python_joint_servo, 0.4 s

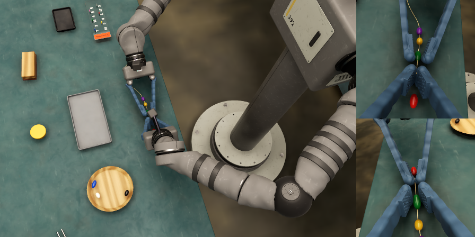R joints 47 34 -63 81 -82 59 -89, 557 -8 24, 2 88 -47, 100 -2 1, 10. L joints 77 35 -102 83 -69 50 -80, 559 31 22, -3 -69 -72, -100 5 0, 0. Camera 752 478 1203, -22 -34 -92, -94 33 10
right.servo_j([0.828, 0.593, -1.108, 1.421, -1.434, 1.033, -1.545])
right.gripper.move(0.010)
left.servo_j([1.349, 0.610, -1.778, 1.456, -1.202, 0.870, -1.396])
left.gripper.move(0.000)

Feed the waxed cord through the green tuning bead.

right.servo_j([0.818, 0.606, -1.102, 1.426, -1.429, 1.029, -1.550])
right.gripper.move(0.007)
left.servo_j([1.339, 0.636, -1.767, 1.471, -1.192, 0.863, -1.401])
